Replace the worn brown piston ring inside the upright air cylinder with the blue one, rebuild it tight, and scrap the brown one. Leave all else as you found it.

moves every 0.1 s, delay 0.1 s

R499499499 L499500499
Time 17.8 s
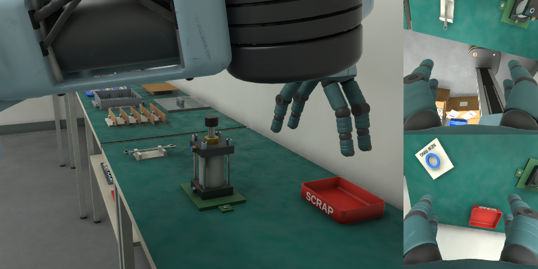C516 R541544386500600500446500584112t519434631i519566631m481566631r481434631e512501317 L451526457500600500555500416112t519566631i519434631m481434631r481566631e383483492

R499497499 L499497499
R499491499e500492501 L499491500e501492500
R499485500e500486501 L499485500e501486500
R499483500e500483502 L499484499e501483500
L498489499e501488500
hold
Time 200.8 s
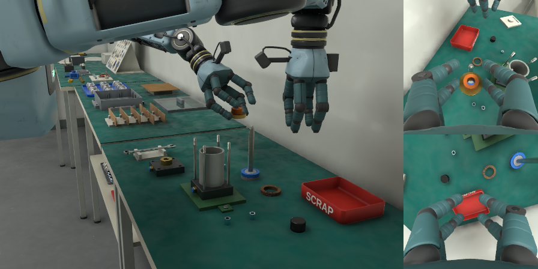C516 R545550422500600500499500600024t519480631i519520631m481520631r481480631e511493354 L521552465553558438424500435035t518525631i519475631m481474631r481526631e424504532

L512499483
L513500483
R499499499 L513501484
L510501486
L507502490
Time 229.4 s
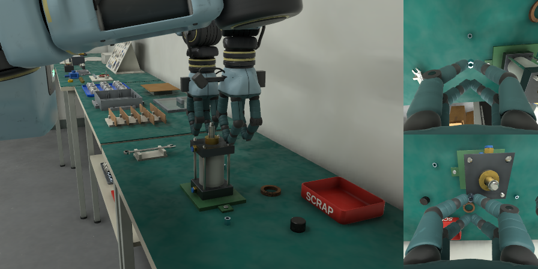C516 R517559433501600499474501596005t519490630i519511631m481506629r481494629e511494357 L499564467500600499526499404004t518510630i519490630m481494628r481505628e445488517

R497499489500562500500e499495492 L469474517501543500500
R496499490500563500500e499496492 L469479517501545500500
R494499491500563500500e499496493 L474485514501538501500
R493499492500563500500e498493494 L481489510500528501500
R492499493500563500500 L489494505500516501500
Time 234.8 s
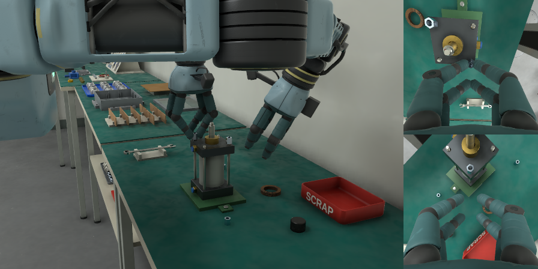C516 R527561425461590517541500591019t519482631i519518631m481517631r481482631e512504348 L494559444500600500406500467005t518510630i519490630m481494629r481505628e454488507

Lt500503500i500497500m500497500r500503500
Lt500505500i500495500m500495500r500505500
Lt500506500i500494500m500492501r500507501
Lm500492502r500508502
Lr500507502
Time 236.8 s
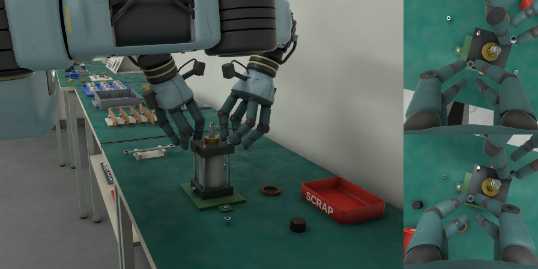C516 R516561434465591475441499581008t519488631i519512631m481512631r481488631e509504376 L492561436530593522559500419009t518512631i519486631m481487631r481513631e461488496

R503500489500557499500t500518490i500472483m500474484r500526484e510502453 L495500511500556500500t500497498i500505498m500505498r500495498e472497543
R502500486500569500500m500477486r500523486e508500438 L496500513500569500500t500489495i500516493m500515493r500485493
R499499485500573501500t500517492i500474486m500480489r500520489e504497432 L498500513500574500500t500482492i500524487m500523487r500477487
R496499485500575501500i500474485m500480489r500520488 L501499514500574500500t500481490i500526485m500522486r500478486
R493499486500575501500t500517492i500473485m500479488 L504499513499574500500t500483492i500525486m500520488r500480488
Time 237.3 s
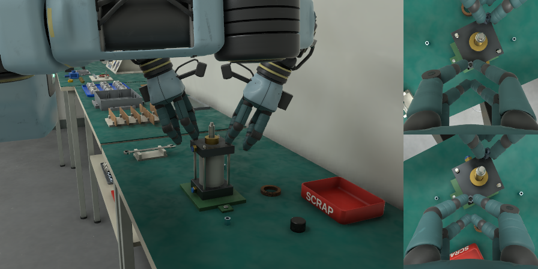C516 R517561431460591508519500598004t519490630i519510630m481506628r481495628e512504358 L491561440536593493481500402004t519510630i519489630m481495628r481505628e451488511

R491499487501575501500i500474485m500480488 L507499512499574499500t500485492i500523487m500518489r500482489
R488499489501575501500 L510499510499575499500t500486493m500517490r500483490
R486499492501575501500t500516492i500476486m500481489r500519489e485486458 L512499508499575499500i500522488
R487499495501562501500e489485474 L511499505499562499500
R491499497502538501500t500515493i500477487m500482490r500518490 L507499502499538499500
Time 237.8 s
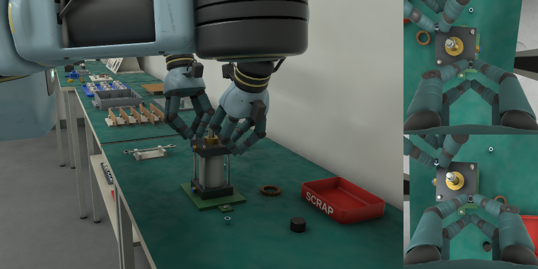C516 R514561427488591539595499530004t519490630i519510630m481505628r481495628e507500332 L494561444510593465405499469004t519510630i519489630m481495628r481505628e441495522

Rt500508497i500488495m500491496r500509496 Lt500493497i500511495m500509496r500491496
R498499499t500501500i500499500m500500499r500500499 L500499500500504499500t500499500i500499500m500501500r500501500
R501499500500487500500t500498500i500502500m500502500r500498500 L497499499500487499500t500502500i500498500m500498500r500502500
R506499502499463500500t500496500i500504500m500504500r500496500 L492499498500463499500t500503500i500496500m500496500r500504500
R510500504499442500500t500496499 L489500496500443500500t500503500i500496500m500496500r500503500
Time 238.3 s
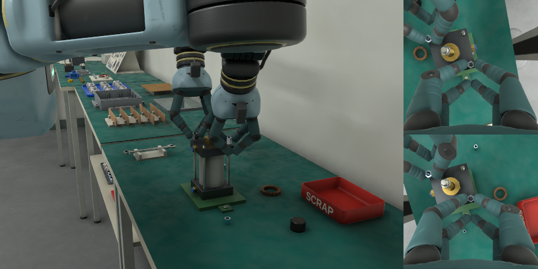C516 R513561427494591542599499515008t519488630i519513631m481508628r481493629e506498329 L495561444506593463401500484009t519512630i519488630m481493629r481508629e443498521

R511499507500431501500t500497500m500503500 L487499493500431500500t500502500e497477497
R509499510501427501500t500498500i500502500m500505501r500495501 L488499490500427500500i500499500m500498500e511477486
R507499512501426501500t500498501i500502500m500506502r500494502 L490499488499426499500t500501499m500497500r500503500e524479473
R504499514501425500500i500502500m500506502r500494502 L493499486499425499500t500502500i500499500m500495501r500505501e535484463
R501499515501425500500t500498501r500495502 L496499486499425499500t500503501i500498501m500494502r500506502e540487454
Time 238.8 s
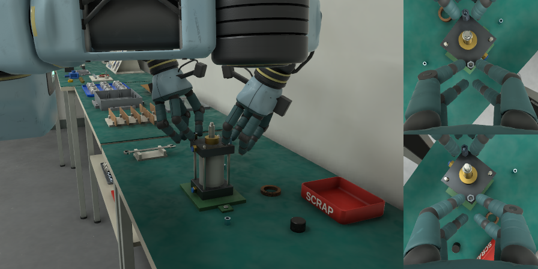C516 R517561429462591517542500591016t519484630i519516631m481514630r481487630e511503345 L491561441533593485458500409014t519515630i519484630m481489629r481511629e444489519

R498499515501425500500t500504500i500496500m500498501r500503501 L499499485500425499500t500498501i500503501m500500502r500500502
R495499514500426500500e490498569 L502499486500425499500i500503501
R494499511500439500500t500505500m500496500r500505500e489496554 L502499487500439499500t500495500i500504500r500497501
R496499506500463499500t500504500i500496500m500496500r500503500 L501499492500463499500
R499499500500497498500t500505498i500492497m500491497r500509496 L498499499500497499500t500493497i500511496m500510496r500490496
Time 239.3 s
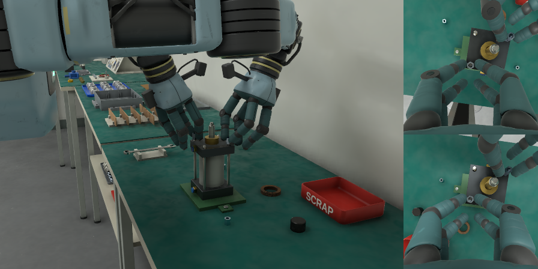C516 R516561434463590478446499584009t519487631i519513631m481513631r481489631e510504373 L492561436531593520554500416010t519513631i519487631m481487631r481513631e460486498

R502499494500531498500t500512494i500481491m500481491r500520490 L496500506500531499500t500486493i500523489m500522489r500478489
R503500489500556499500t500516491i500476486m500477486r500523486e509502454 L495500511500556500500t500484491i500527485m500525486r500475485
R502500486500569500500t500514493i500479488m500483490r500518490e508500438 L496499513500569500500t500485492i500525486m500519489r500481488
R500499485500574500500t500515493i500478488m500481489r500518489 L498499514500574500500m500519489r500481489
R497499485500575501500t500516493i500475486m500479488r500521488 L501499514500575500500t500484492i500526485m500520488r500480488
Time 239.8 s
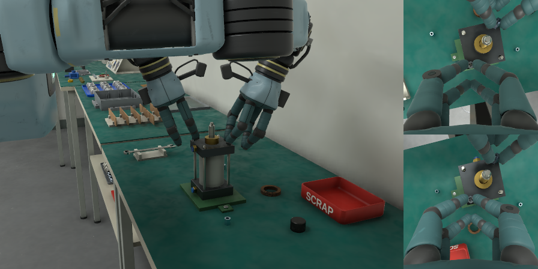C516 R517562432459591500498499600004t519490629i519510630m481506628r481495628e512504364 L491561439537593501503500400004t519510629i519490630m481495628r481505628e454487507

R494499486500575501500t500517492i500474485m500478487r500522487 L504499513499575499500m500521487r500479487e463512537
R491499487500575501500 L507499512499574499500
R488499489501575501500i500475486m500479487r500521487 L510499510499574499500
R486499491501575501500t499516493i500476487m500480488r500520488e484484456 L512499507499574499500
R487499494502562501500 L511499504499562499500
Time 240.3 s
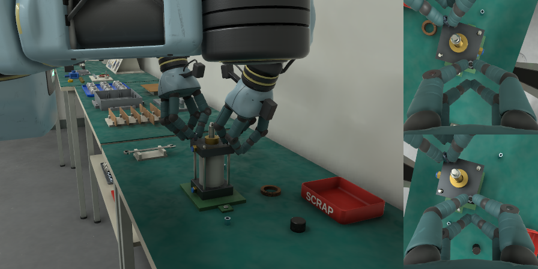C516 R515562427481591536587499549004t519490630i519510630m481506629r481496628e509501336 L493561443518593468414499450004t519510629i519490630m481495628r481505628e441492522

R491499497502538501500t499515493i500477487m500481489r500519489 L507499502499539499500
R495499498501516501500t500508497i500488494m500490495r500510495 L503499501499517499500t500491496i500514493m500511494r500489494
R498499499t501500500i500499500m500499500r500501500 L500499500t500499500i500499500m500501500r500501500
R501499500500487500500t501498500i500502500m500502500r500498500 L497499499500487500500t500502500i500498500m500498500r500502500
R506500501500463500500t500496500i500503500m500504500r500496500 L492499498501463500500t500504500i500496500m500496500r500504500
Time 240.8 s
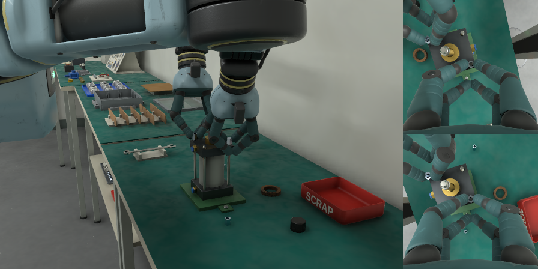C516 R513561427497591542600500508007t519489630i519512631m481507629r481495629e506498329 L495561444503593462400499491007t519511630i519489630m481494628r481507629e443498521

R510500504500443500500t500496499i500503499r500496499 L489499496501442500500i500497500m500496500
R511500507500431500500t500497500m500503500r500497500e515513541 L487500493500431500500i500497500e498474495
R509499510501427500500t500498500i500502500m500505501r500494501e516509556 L488499490499428499500i500498500m500497500r500503500
R507499512501425500500t500498501i500502501m500505502r500493502 L490499488499426499500t500501500i500498500m500495501r500505501
R504499514501425500500i500502501m500505502r500493502 L492499487499425499500t499502501i500498501m500494502r500506502
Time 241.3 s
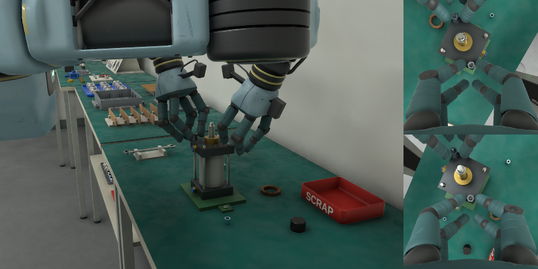C516 R516562429467591525561500580014t519485630i519515630m481512630r481489629e510502340 L492561442529593478440500420014t519515630i519485630m481489629r481511628e442490520

R501499514501425500500t499498501i500502501m500504501 L496499485500425499500t499502501i500498501m500494502r500506502
R498499514500426500500t499504501i500496501m500496501r500503501e496503573 L499499485500425499500t499497501i500504501m500501502r500499502
R495499514500426500500i500496500e490498569 L502499485500425499500i500505500r500498501
R495499511500439499500t500505500i500495500m500495500 L502499488500439499500t500496501i500506500r500496501
R496499507500462499500t500504498i500495498m500495498r500504498 L501499492500462499500t500499500i500502500m500501500r500499500
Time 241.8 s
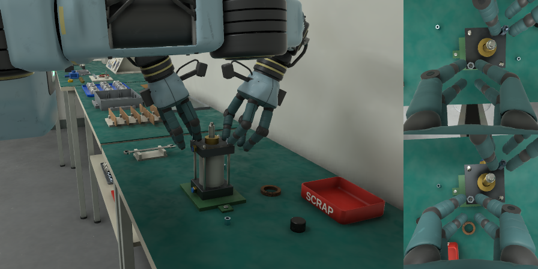C516 R516561433460590484460499591011t518487632i519514631m481512631r481487631e511504369 L492561437533593515541500409011t518513631i519487631m481487631r481514631e457486502

R499499500500497499500t500509496i500486494m500487494r500513494 L498499499500497499500t500494497i500510495m500509496r500491496
R502500494499531499500t500512494i500482491m500483491r500517491 L496500505500531500500t500489494i500519490m500518491r500483491e486496524
R503500489499556499500t500515493i500479489m500482490r500518490 L495500510500556500500t500487494i500522489m500520490r500480490e473497543
R502499486500569499500t500515493i500478489m500483490r500517491 L496499513500569500500t500485492i500525486m500519489r500481489e463501553
R500499485500574500500t500516492i500477487m500481489r500519489 L498499514500573500500t500484491i500528483m500521487r500479487e457505556
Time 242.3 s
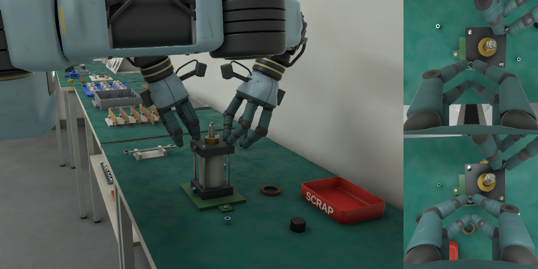C516 R517562433459591491477500597004t518489630i519510630m481505628r481494628e511504369 L491561438536593509523500403004t518510630i519490630m481495628r481506628e457485501

R497499485500575500500 L501499514499574500500t500483491
R494499486500575501500e492493431 L504499513499575499500i500528483m500521486r500479487
R491499487501575501500i500476486e487490435 L507499512499575499500t500483491i500529482m500522486r500478486
R488500489501575501500e485487446 L510499510499575499500
R486500491501575501500e484484456 L512499507499574499500
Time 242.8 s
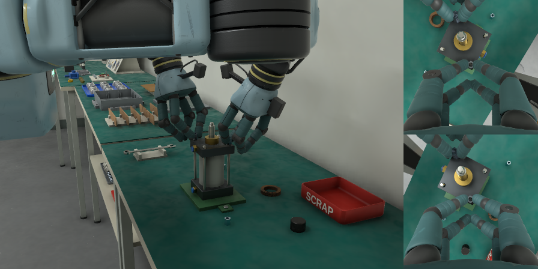C516 R515562428473591531575499567004t518490630i519510630m481505628r481495628e510502340 L492561443524593473426500433004t518510629i519490630m481495628r481505628e442489520

R487499494501561501500 L511499505499561499500
R491499497501537501500 L507499502499538499500
Rt500508497i500487494m500490495r500510495 Lt500491496i500515493m500512494r500488494
R497499499500503500500t500499500i500499500m500501500r500501500 L500498501500504500500t500499500i500499500m500501500r500501500
Rt500498500i500502500m500502500r500498500 Lt500502500i500497500m500498500r500502500
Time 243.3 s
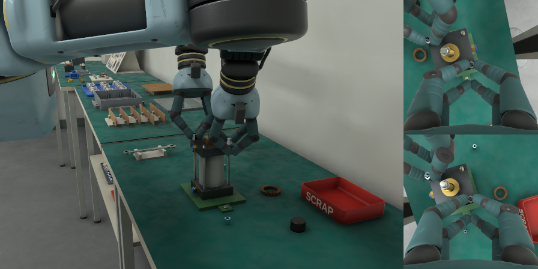C516 R513562427497591542600500508005t518489630i519510630m481505628r481494628e506497329 L495561444503593462400500491005t518511630i519490630m481495628r481506628e443496521

Rt500496500i500503500m500504500r500496500 Lt500503500i500496500m500496500r500504500
Rt500496500i500503499r500496500 Li500497500
Rt500498500
L499500499t500501500i500497500m500496501r500503501
Rt500499500i500501500m500504501r500497501 Lt500502501i500497501m500494502r500505502
R500500500500496500500t500498501i500502501m500506502r500495502 L498500499500496500500t500503501i500497500m500493502r500506502
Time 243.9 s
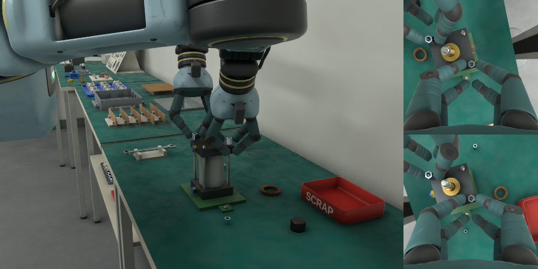C516 R512561427497591542600500509014t518485630i519515630m481510629r481490628e506497329 L495561444503593463400499491013t518514630i519486630m481490628r481510628e443496521

R505500501500476500500i500502501m500506502r500494502 L494500498501476499500r500506502
R510500503500453500500t500498501i500502501m500505502 L489500497501453499500i500498500m500496501
R512499505501436501500r500497501 L487499494501436499500r500503501
R511499509501428501500e516515549 L486499491500429499500
R508499511501426501500i500501500e514509559 L489499489499427499500t500501500
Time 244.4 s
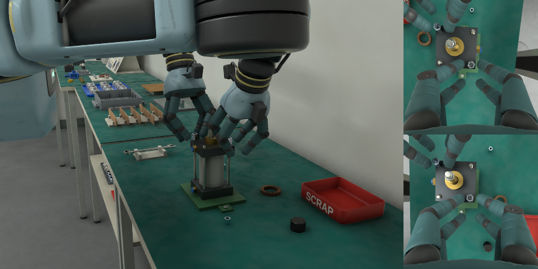C516 R515562427480591536588500548018t518483631i519517631m481516631r481484630e508500334 L493561443518593469413501451019t518517631i519482631m481483630r481517631e441492521

R506499513501425501500m500501500r500499500 L491499487499426499500
R503499514501426500500 L495499486499425499500
R500499515501426500500t500505500i500495500m500495500r500504500 L498499485499425499500t500496500i500504500m500504500r500496500
R496499515501426500500i500495500e492500572 L501499485500425499500e540495444
R494500513500429499500t500505500m500495500e488497564 L502499486500429499500t500496500i500504500r500495500e534498445
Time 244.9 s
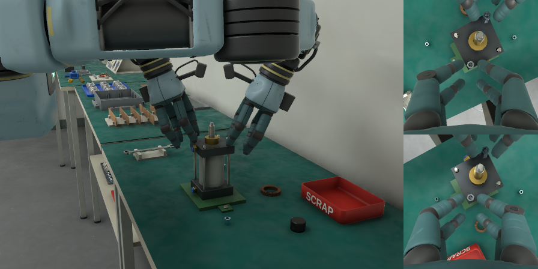C516 R518561432457590501500500600017t518483631i519517631m481517631r481483631e512504361 L491561439536593501499501400019t518517631i519483631m481483631r481517631e452485508

R494499509500450499500t500504500i500495500m500496500r500504500 L501499490500450499500t500496500i500504500m500504500r500495500
R497499503499478499500t500504499i500495499m500494498r500505499 L499499495500478499500t500496500i500504500m500504500
R501499496499515499500t500511495i500485493m500484492r500515493 L497500502500515499500t500498500i500504499m500504499r500496499
R503500491500545499500t500517491i500476486m500476486r500523487 L496500508500545500500t500491496i500515493m500514493r500485493
R503500487500564499500t500514493i500479488m500482490r500517490 L496500512500564500500t500484492i500525486m500523487r500476486
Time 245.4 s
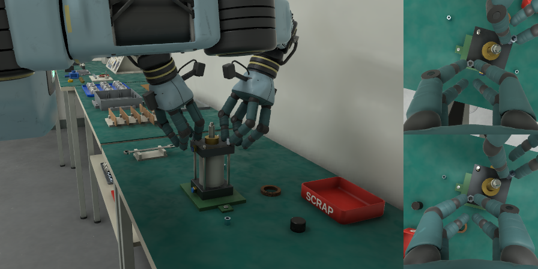C516 R516562434463590477446500584006t518489631i519511631m481507629r481492629e509504375 L491561436531593521554501416008t518512631i519487631m481489630r481511631e460484495

R502499485500572499500t500512494i500481490m500486492r500514492 L497499514500572500500t500484492i500525486m500521488r500478487
R499499485500574500500m500487493r500514493e501494429 L500499514500574500500r500481489e458509553
R496499485500575500500m500486492e495489429 L503499514500574500500i500524487e460512545
R492499487500575501500t500513494i500480490m500485492r500515492e490487432 L506499512499574499500e468513532
R490499488501576501500e485488439 L509499511499575499500m500518490e480519522
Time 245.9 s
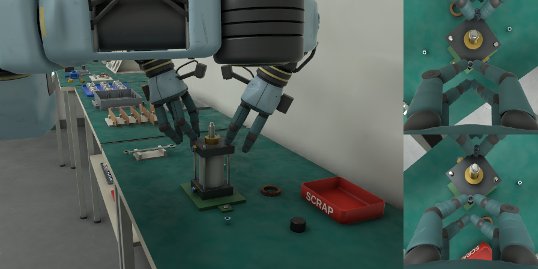C516 R517562430462591516539500592004t518490630i519510630m481505628r481494628e512503349 L491562441533593486460501408004t518510630i519489630m481494628r481505628e446487516

R488499491501575501500i500479489m500484491r500516491e484486449 L511499508499575499500
R487499493502571501500e486486465 L512499506499571499500
R489499496502550501500e490489478 L509499503499551499500
R494499498t500511495i500484492m500488493r500512493 Lt500489495i500518491m500514493r500486493
Rt500504499i500495498m500496498r500504498 L501499500500509499500t500496499i500506498m500505498r500495498
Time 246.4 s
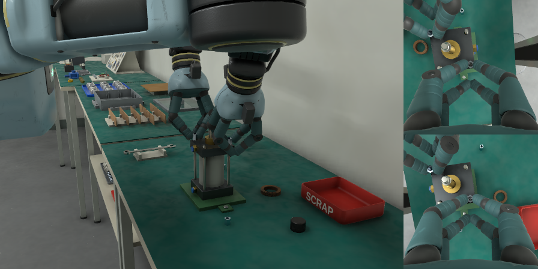C516 R513562427494591541599499516004t518489630i519510630m481504628r481494628e506498330 L495562444506593464401500484004t518510630i519489630m481494628r481505628e443495521

R500499500500497500500t500499500i500501500m500501500r500499500 L499499499500497499500t500501500i500499500m500499500r500501500
R504499501500475500500t500497500i500503500m500503500r500497500 L495499498500475499500t500503500i500497500m500497500r500503500
R509500503500453500500t500496500i500504500m500504500r500496500 L490500497500452500500t500504500i500495500m500496500r500504500
R511500505500436500500 L487500494500436500500
R510499508500428500500t500498500e516513549 L487499491500429500500i500498500
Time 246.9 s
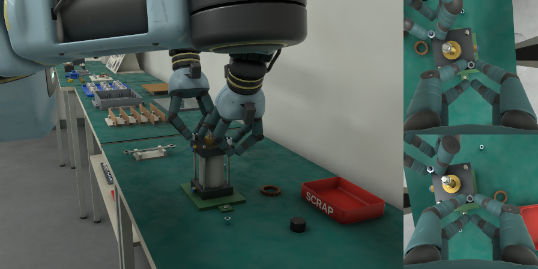C516 R514562427488591540595500530011t518486631i519513630m481507628r481491629e507499331 L494562444512593465405501469011t518513630i519487630m481491628r481508629e441494521

R507499511501426501500e515511561 L489499489500427500500t500502500i500499500m500496501r500505501
R505499513501425501500t500499500i500502500m500505501r500497501e511507570 L492499487499425499500i500499500m500495501r500506501
R502499514501425501500t500499500m500506502r500495502e505506574 L495499486499425499500t500502501i500498501m500494502r500507502
R500499515501425500500t500504501i500497501m500501503r500500503e498503574 L497499485499425499500t501497501i500503501m500501502r500499502
R497499515501426499500i500497501m500499502r500501502e493501573 L501499486500425499500m500501501r500498501
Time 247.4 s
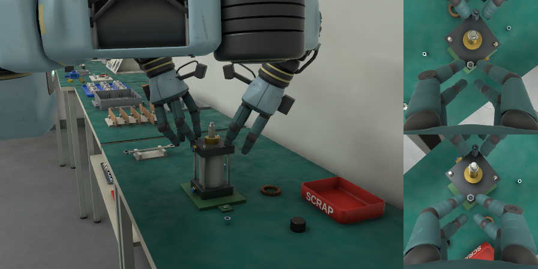C516 R517562430458590509521500598016t518484631i519516630m481512629r481487629e512503355 L491562440536593493478501402017t518516631i519484631m481486630r481514630e449484512

R494499514500430499500t500505500i500496501r500503501e488499563 L502499486500429499500t500495500i500505500m500503501r500496500
R495499509500450499500t500502500i500499500m500499500r500502500 L501499490500450499500t500498500i500502500m500501500r500498500
R497499504499478499500t500508496i500489495m500489495r500512495 L499499495500478499500t500493497i500510496m500510496r500490496
R501499496499515498500t500514493i500480490m500480490r500520490 L497499502500515499500t500487494i500520490m500519491r500481491
R503500491500545499500t500515493i500479489m500480489r500520489 L496500508500545500500t500486493i500522489m500520490r500480489
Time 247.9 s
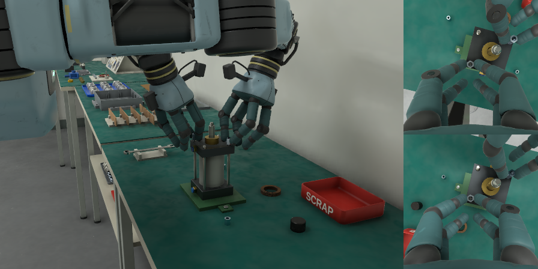C516 R516562434464590475442499581007t518488631i519512631m481510630r481490631e509503377 L492561436530593522558501419008t519511631i519488631m481489630r481510630e460483494

R503499487500564499500t500513494i500481490m500485492r500515492 L496499512500564500500r500484492
R501499485500572500500e507498433 L497499514500572500500e461503555
R498499485500574500500e502494429 L500499514500574500500i500521489m500515492e458507553
R495499486500575501500e495491428 L503499514500575499500e460511545
R492499487500575501500e490492433 L506499513499575499500
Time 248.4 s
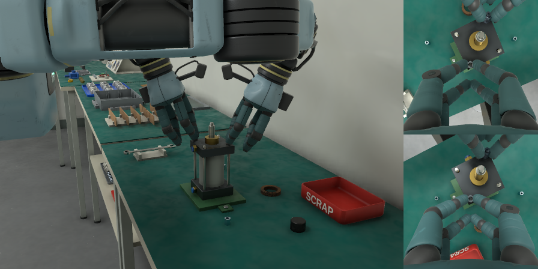C516 R517562431459591508519500598004t518490630i519510630m481505628r481495629e512504355 L491562440536593494481501402004t519509630i519489630m481494628r481505628e449484511

R490500488501575501500e485489438 L509499511499574499500
R488499491501575500500e484485450 L512499508499574499500
R486499494501571500500e486484464 L512499506499571499500
R489499497502550501500i500481491m500484492r500516492e491488481 L509499503499551499500
Rt500510496i500485493m500488494r500512494 Lt500491496i500516493m500511495r500489494
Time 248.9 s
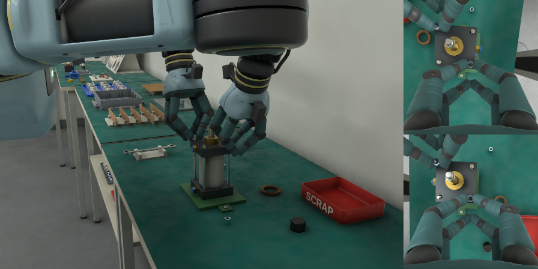C516 R514562427488591539595499530004t518490630i519510630m481505628r481495629e507498331 L494562444511593466405500468004t519510630i519489630m481494628r481505629e442492521

R498499499501508501500t500503499i500495498m500496498r500504498 Lt500497499i500505498m500504498r500496498
R500499500500497500500t500499500i500501500m500501500r500499500 L499499499500497499500t500501500i500498500m500499500r500501500
R504499501499475500500t500497500i500503500m500503500r500497500 L495499498500475500500t500503500i500496500m500497500r500503500
R508500503499452500500t500496500i500505500m500505500r500495500 L490499497500452500500t500504500i500495500m500495500r500505500
R511500505500435500500 L488500495500436500500
